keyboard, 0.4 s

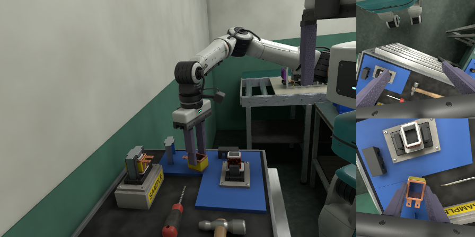R 12 383 668, 0 100 0, -61 0 -79, 41. L 276 141 453, 0 100 0, 28 0 -96, 128. Base. Camera 429, -4 35 93, 99 12 0

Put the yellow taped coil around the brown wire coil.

R> d19 r38 s10 e33 x7
